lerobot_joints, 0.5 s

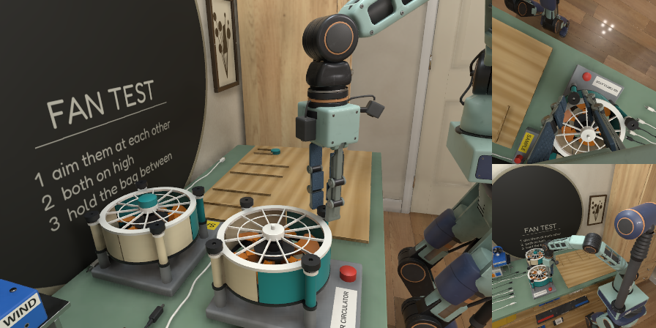R joints -75 44 -39 84 29 63 170, 389 438 157, 0 1 -100, -66 75 0, 39. Torso joints 355. Base. Camera 324 972 442, 35 -87 -36, -94 -35 -6
{"j1.pos": -75.2, "j2.pos": 43.9, "j3.pos": -38.5, "j4.pos": 83.6, "j5.pos": 29.4, "j6.pos": 62.5, "j7.pos": 169.6, "grip.pos": 28, "t1.pos": 355.3, "forward.pos": 0.0, "left.pos": 0.0, "turn_left.pos": 0.0}

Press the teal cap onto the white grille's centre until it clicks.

{"j1.pos": -74.2, "j2.pos": 40.2, "j3.pos": -39.7, "j4.pos": 84.6, "j5.pos": 27.0, "j6.pos": 65.0, "j7.pos": 166.7, "grip.pos": 38, "t1.pos": 355.3, "forward.pos": 0.0, "left.pos": 0.1, "turn_left.pos": 0.0}
